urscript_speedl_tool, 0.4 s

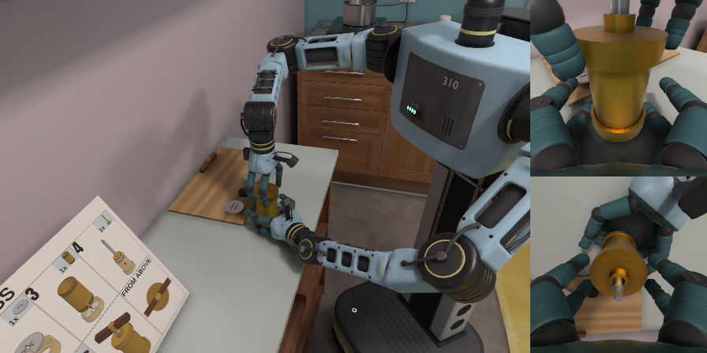R -34 592 730, 0 100 0, -41 0 -91, 67, tips 19 -41 131, 19 42 131, -19 42 131, -19 -42 131. L -35 662 732, -51 18 84, 85 0 52, 95, tips 19 55 131, 19 -56 131, -19 -38 134, -19 38 133. Base. Camera 694, -4 60 80, 100 6 0

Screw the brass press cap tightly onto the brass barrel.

speedl(in_tool([-0.001, 0.000, 0.002, -0.01, 0.01, -2.16]), a=5) # right
rq_move(103) # right
set_thumb([0.000, 0.000, 0.000]) # right
set_index([0.000, 0.000, 0.000]) # right
set_middle([0.000, 0.000, 0.000]) # right
set_ring([0.000, 0.000, 0.000]) # right
speedl(in_tool([0.000, 0.000, 0.000, 0.00, 0.00, 0.00]), a=5) # left
rq_move(37) # left
set_thumb([0.000, 0.000, 0.000]) # left
set_index([0.000, 0.000, 0.000]) # left
set_middle([0.000, 0.000, 0.000]) # left
set_ring([0.000, 0.000, 0.000]) # left
set_base([0.000, 0.000, 0.000])
